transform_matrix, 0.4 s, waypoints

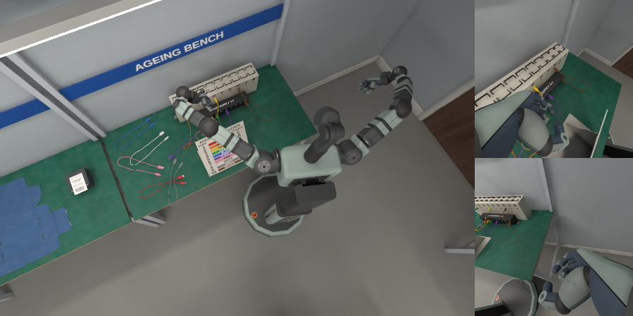R 447 -433 1146, -53 60 -60, 82 18 -54, 10, tips 14 23 91, 14 55 91, 6 37 62, -8 34 56. L 448 420 1146, -54 -59 -59, -81 18 56, 10, tips 14 -23 90, 15 -56 91, 5 -37 62, -9 -34 55. Base. Camera -281 403 2523, 29 -6 -95, -12 -99 2
right matrix: 0.218 0.820 -0.529 0.447 0.776 0.184 0.604 -0.433 0.592 -0.542 -0.596 1.146; gripper: 0.010; thumb: 0.014 0.023 0.091; index: 0.014 0.055 0.091; middle: 0.006 0.037 0.062; ring: -0.008 0.034 0.056
left matrix: 0.230 -0.807 -0.544 0.448 -0.786 0.176 -0.593 0.420 0.574 0.564 -0.594 1.146; gripper: 0.010; thumb: 0.014 -0.023 0.090; index: 0.015 -0.056 0.091; middle: 0.005 -0.037 0.062; ring: -0.009 -0.034 0.055
base: 0.000 0.000 0.000

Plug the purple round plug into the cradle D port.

right matrix: 0.217 0.820 -0.529 0.446 0.777 0.183 0.602 -0.432 0.591 -0.542 -0.597 1.146; gripper: 0.011; thumb: 0.014 0.022 0.091; index: 0.015 0.055 0.092; middle: 0.006 0.036 0.062
left matrix: 0.230 -0.808 -0.543 0.448 -0.784 0.177 -0.595 0.421 0.577 0.563 -0.592 1.146; gripper: 0.011; index: 0.014 -0.056 0.091
base: 0.020 0.073 0.180
